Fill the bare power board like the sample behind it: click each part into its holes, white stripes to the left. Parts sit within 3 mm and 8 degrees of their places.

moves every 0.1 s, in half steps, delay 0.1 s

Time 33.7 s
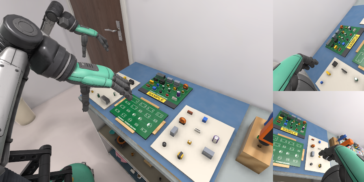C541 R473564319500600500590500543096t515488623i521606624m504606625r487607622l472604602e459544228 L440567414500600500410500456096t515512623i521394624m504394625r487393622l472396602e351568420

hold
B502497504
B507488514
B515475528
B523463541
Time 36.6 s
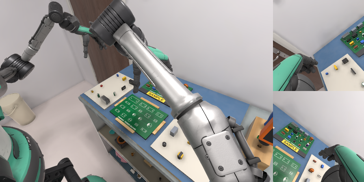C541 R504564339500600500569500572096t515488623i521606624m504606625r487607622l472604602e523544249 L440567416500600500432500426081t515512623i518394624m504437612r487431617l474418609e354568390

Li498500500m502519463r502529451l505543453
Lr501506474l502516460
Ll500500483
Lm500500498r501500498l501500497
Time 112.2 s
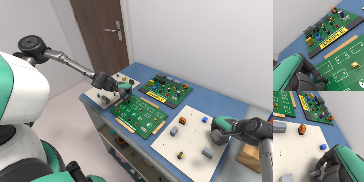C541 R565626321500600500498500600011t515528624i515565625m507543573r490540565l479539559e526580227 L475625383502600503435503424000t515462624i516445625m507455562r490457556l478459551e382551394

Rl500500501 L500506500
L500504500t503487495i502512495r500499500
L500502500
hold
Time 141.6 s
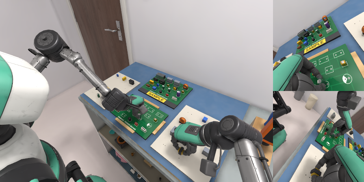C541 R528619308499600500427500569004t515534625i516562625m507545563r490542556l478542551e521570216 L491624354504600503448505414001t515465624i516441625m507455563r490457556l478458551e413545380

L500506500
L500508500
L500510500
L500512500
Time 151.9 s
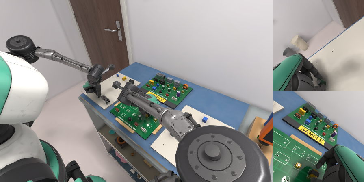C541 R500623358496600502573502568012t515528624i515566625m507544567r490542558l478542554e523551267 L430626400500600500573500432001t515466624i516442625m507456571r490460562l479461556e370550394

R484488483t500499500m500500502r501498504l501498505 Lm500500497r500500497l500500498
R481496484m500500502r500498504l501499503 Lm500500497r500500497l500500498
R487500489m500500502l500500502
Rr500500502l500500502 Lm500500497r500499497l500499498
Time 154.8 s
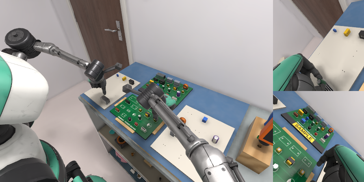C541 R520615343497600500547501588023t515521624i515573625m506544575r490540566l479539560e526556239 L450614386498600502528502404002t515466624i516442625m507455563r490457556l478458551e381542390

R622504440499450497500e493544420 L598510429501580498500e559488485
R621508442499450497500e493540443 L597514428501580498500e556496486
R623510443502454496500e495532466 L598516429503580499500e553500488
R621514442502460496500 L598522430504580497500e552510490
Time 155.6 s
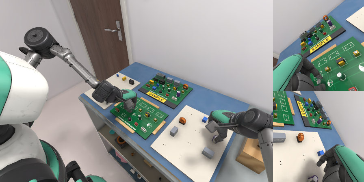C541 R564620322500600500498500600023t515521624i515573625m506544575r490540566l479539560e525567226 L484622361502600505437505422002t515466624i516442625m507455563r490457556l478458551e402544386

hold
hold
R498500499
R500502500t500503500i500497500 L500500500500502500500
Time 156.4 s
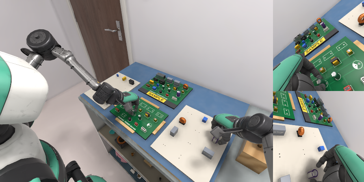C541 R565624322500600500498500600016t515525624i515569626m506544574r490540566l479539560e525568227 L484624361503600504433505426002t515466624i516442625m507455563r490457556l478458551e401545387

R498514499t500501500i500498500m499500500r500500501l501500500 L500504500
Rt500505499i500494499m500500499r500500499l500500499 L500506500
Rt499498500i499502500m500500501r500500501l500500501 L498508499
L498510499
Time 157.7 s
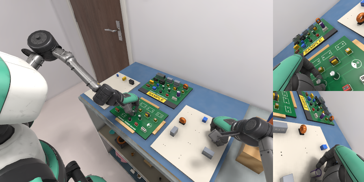C541 R564626321500600500498500600014t515527625i515567625m506544574r490540566l478539560e525569227 L484625361504600505433506426001t515465624i518442625m507455563r490457556l478458551e401546387

L496516500i502521491
Lt501485494i496514493
hold
Lt501507503i494494503m499501511r500503510l501503509
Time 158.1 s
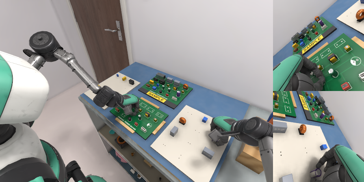C541 R565626322500600500498500600014t515527625i515567625m506544574r490540566l478539560e525569227 L484628361503600504433505426000t512454620i521453622m507455563r489457555l478458551e401547387

R500500500 Lt503505504i496495503
Li497497502
L499500502500502500500t502506501i498495501
L498488504496506498500t501511500i498489500
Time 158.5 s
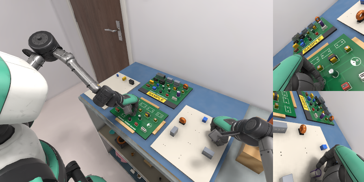C541 R565626322500600500498500600014t515527625i515567625m506544574r490540566l478539560e525569227 L484627361504600504432506427000t515460624i517447625m506456574r490460565l479461560e401547388

L499474506492512494500t500512500i498488500e465490507
L501464516482526487500e422502526
L501466525471542481500e395524535
L502474532463554479500t500501500i500498500
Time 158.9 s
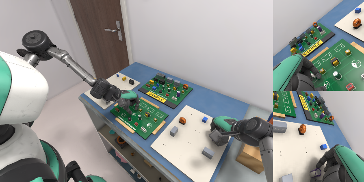C541 R565626321500600500498500600014t515527625i515567625m506544574r490540566l478539560e525569227 L484621364510599492421503439010t515472624i515436625m506456574r490460566l479461560e387548392

L504480536461556480500
L508484538462552483500
L512486535464546487500
L512492533467544490500e491586518
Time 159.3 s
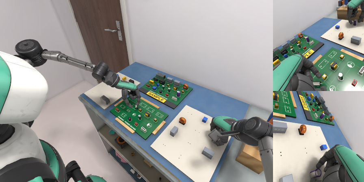C541 R565626322500600500498500600014t515527625i515567625m506544574r490540566l478539560e525569227 L485618370511592462404500472011t515472624i515435625m506456574r490460566l479461560e374558396

L512502533465546494500
L510512530466546496500
L509518518475534496500
L504522506486518497500
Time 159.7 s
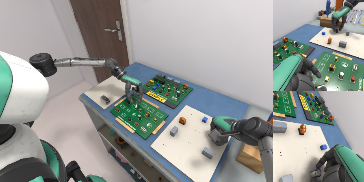C541 R565626322500600500498500600014t515527625i515567625m506544574r490540566l478539560e525569227 L487620375499581441400500501011t515472624i515435625m506456574r490460566l479461560e379575398

L499514502494506499500
hold
L500500500
hold
L500502500
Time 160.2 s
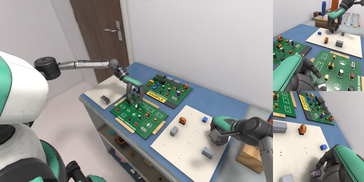C541 R565626322500600500498500600014t515527625i515567625m506544574r490540566l478539560e525569227 L487621375498579438400500504011t515472624i515435625m506456574r490460566l479461560e381577398

L498508499
L498516499502500501500
L498522499
L498526499
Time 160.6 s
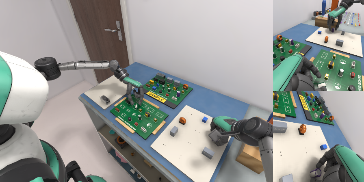C541 R565626322500600500498500600014t515527625i515567625m506544574r490540566l478539560e525569227 L487624375498579439400500504011t515472624i515435625m506456574r490460566l479461560e381578398

L500522500
L500516500
L500508500
L498506499
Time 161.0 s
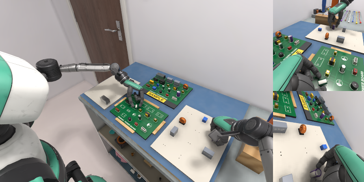C541 R565626322500600500498500600014t515527625i515567625m506544574r490540566l478539560e525569227 L487628375498579439400500504011t515472624i515435625m506456574r490460566l479461560e381580398

hold
hold
L499504497i500503500
L499502497i500504500
Li500504500
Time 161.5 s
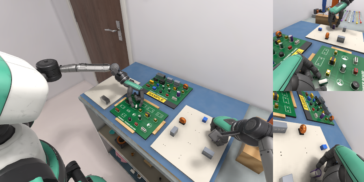C541 R565626322500600500498500600014t515527625i515567625m506544574r490540566l478539560e525569227 L487628375498579439400500504010t516472624i515436625m506456574r490460566l479461560e381580398

Rl500500499 L499502497498500499500i500505500
Li500504500
Li501505500
Li500505500
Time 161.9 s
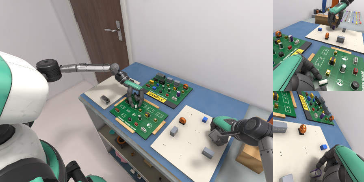C541 R565626322500600500498500600014t515527625i515567625m506544574r490540566l478539559e525569227 L487628375498579438400500504008t516472624i516441625m506456574r490460566l479461560e381580398

Li501505500
L501496498i500505500e500490500
L499488497t499497500i500503499
L500474500t500491498i501507497m500500499r500500499l500499498
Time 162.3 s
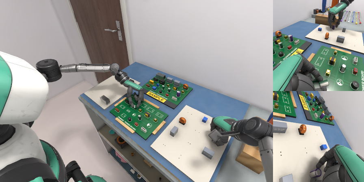C541 R565626322500600500498500600014t515527625i515567625m506544574r490540566l478539559e525569227 L487627375498579438400500504005t515472624i516447626m506456574r490460566l479461560e381579398

L499466502t501488497i502509496m500500497r500500497l501500497
L500464500t501491498i501507498
L500470500m500500497r500500497l501500497
L500480500i501508497m500500497r500500497
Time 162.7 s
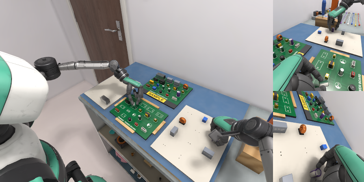C541 R565626322500600500498500600014t515527625i515567625m506544574r490540566l478539559e525569227 L487621375498579438400500504003t515470624i516446626m506456571r490460563l479461557e380577398

Li502509497m500500497l500500497
Lm500500497r500500497l500500498
Lt501491498m500500497l500500498
L497498501i501509496m500500497r500499497l500499498
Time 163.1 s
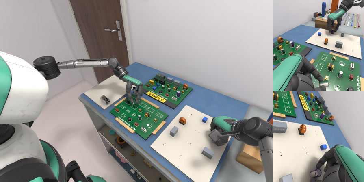C541 R565626322500600500498500600014t515527625i515567625m506544574r490540566l478539559e525569227 L487619375498579438400500504003t515470624i517447626m506456568r490460560l479461554e380576398

L490484506507500499500m500500497
L476470517518498500500t502491498i501510496m501500497l500499498
L447462538539496497500t502490498r500499499
L419464560560494496500t502489497m500499498r500499499l500499499e408444492
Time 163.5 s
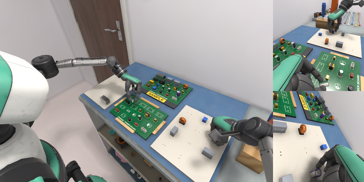C541 R565626322500600500498500600014t515527625i515567625m506544574r490540566l478539559e525569227 L483616378499584446400500503003t515470624i517447625m506456564r490459557l478460552e374572398

L400470571573494497500t502488497i502511496l500499499
L396476573578494497500t502487496i502513495r500499499
L396484573577494498500r500499499
L398490574579494499500
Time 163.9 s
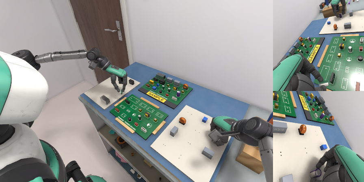C541 R565626322500600500498500600014t515527625i515567625m506544574r490540566l478539559e525569227 L464611394504600495400504498003t515469624i516447625m506455563r490458556l478459551e351566394

L398496574580492502500r500499499
L397500576580492502500
L400506575577494503500
L407516570572494503500
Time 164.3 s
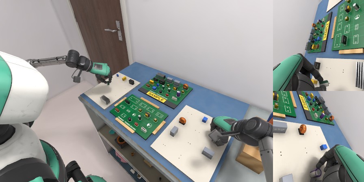C541 R565626322500600500498500600014t515527625i515567625m506544574r490540566l478539559e525569227 L442609412502587549400506495003t515469624i516447625m506455563r490457556l478459551e331573383

L433524549553496502500
L462526528530498502500
L485518513513498502500
hold
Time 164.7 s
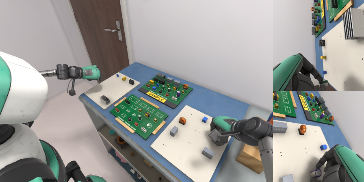C541 R565626322500600500498500600014t515527625i515567625m506544574r490540566l478539559e525569227 L430613422500567574400506494003t515469624i516447625m506455563r490457556l478459551e322578376

hold
L500500500
L500502500502500501500
L500514500506500501500
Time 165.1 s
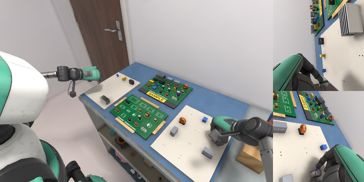C541 R565626322500600500498500600014t515527625i515567625m506544574r490540566l478539559e525569227 L430614423499566575400506494003t515469624i516447625m506455563r490457556l478459551e322577376

L498526499509500500500
L497530501512500499500
L497532501512500499500
L498532499513500500500
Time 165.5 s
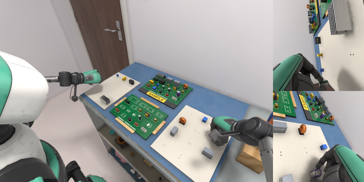C541 R565626322500600500498500600014t515527625i515567625m506544574r490540566l478539559e525569227 L430619423499561580400507494003t515469624i516447625m506455563r490457556l478459551e322578376

L498530499512500499500
L500518500507500499500
hold
L500500500
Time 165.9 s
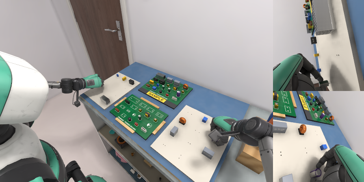C541 R565626322500600500498500600014t515527625i515567625m506544574r490540566l478539559e525569227 L430623423500556583400507494003t515469624i516447625m506455563r490457556l478459551e323578377

hold
hold
L501500503494498504500
L503500504489498508500
L503502504490500506500
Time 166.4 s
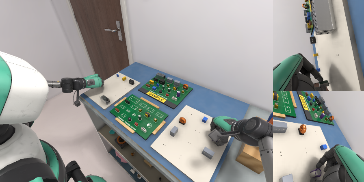C541 R565626322500600500498500600014t515527625i515567625m506544574r490540566l478539559e525569227 L430624424497559581400505493003t515469624i516447625m506455563r490457556l478459551e324578378

L500504500
L498504499
L498504499
L500504500
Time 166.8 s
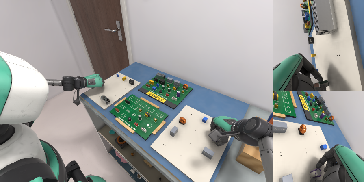C541 R565626322500600500498500600014t515527625i515567625m506544574r490540566l478539559e525569227 L430624424497561579400503494003t515469624i516447625m506455563r490457556l478459551e324578378

L500506500
hold
hold
L497500501
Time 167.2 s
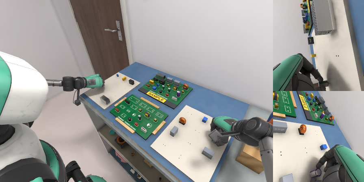C541 R565626321500600500498500600014t515527625i515567625m506544574r490540566l478539559e525569227 L430625424497560580400503494003t514469624i516447625m506455563r490457556l478459551e325578378

L497496501
L498494504493500496500
L500494504489500495500
L501496503491500496500
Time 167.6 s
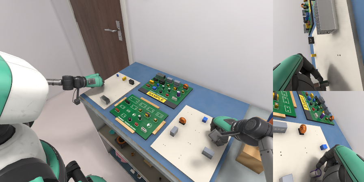C541 R565626322500600500498500600014t515527625i515567625m506544574r490540566l478539559e525569227 L430624424498564577400505493003t515469624i516447625m506455563r490457556l478459551e324578377

L500500500
L501502498
L500504500
L500504500
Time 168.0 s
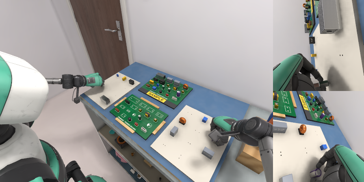C541 R565626322500600500498500600014t515527625i515567625m506544574r490540566l478539559e525569227 L430624424499565576400506493003t515469624i516447625m506455563r490457556l478459551e324578377

L498504499
hold
L500504500
hold
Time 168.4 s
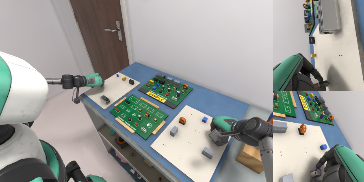C541 R565626321500600500498500600014t515527625i515567625m506544574r490540566l478539559e525569227 L430625424499565576400506494003t514469624i516447625m506455563r490457556l478459551e324578377

hold
L498500499
L500496500
L498496499
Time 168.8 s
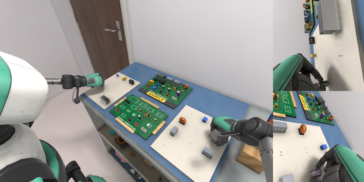C541 R565626322500600500498500600014t515527625i515567625m506544574r490540566l478539559e525569227 L430624424499565576400506493003t515469624i516447625m506455563r490457556l478459551e324578377

L499496497
L499498497
L501500498
L500502500
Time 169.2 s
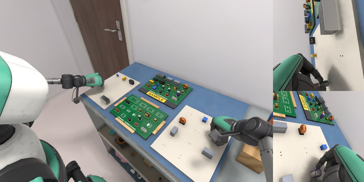C541 R565626322500600500498500600014t515527625i515567625m506544574r490540566l478539559e525569227 L430624423499565576400506493003t515469624i516447625m506455563r490457556l478459551e324578377

L500504500
hold
hold
L498502499t503487496i502512495
hold
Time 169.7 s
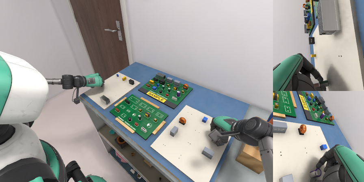C541 R565626322500600500498500600014t515527625i515567625m506544574r490540566l478539559e525569227 L430625424499565576400506493003t515469624i516447625m506455563r490457556l478459551e324578377

L500502500
hold
hold
hold
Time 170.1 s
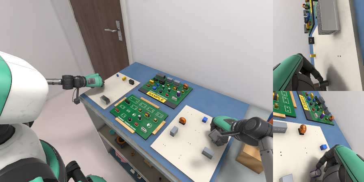C541 R565626322500600500498500600014t515527625i515567625m506544574r490540566l478539559e525569227 L430625424499565576400506493003t516469624i516447625m506455563r490457556l478459551e324578377

Lt501493498i501506498
L497500501t500501500i500501500
Li500499500
Lt500502500i500499500
L500498500t500502500i500498500
